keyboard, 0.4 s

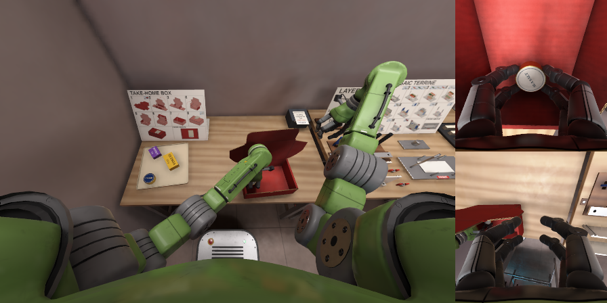R 416 511 419, -18 98 -1, 98 18 8, 30, tips 18 -23 147, 18 23 147, -18 23 147, -18 -23 147. L 121 752 298, 0 100 0, 10 0 -99, 37, tips 20 25 146, 18 -27 147, -18 -26 146, -18 25 147. Base. Head 0 57. Camera 782, 0 84 54, 100 0 0

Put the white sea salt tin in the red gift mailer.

L> z8 thumb -1 7 0 index 0 -7 0 middle 0 -7 0 ring 0 8 0
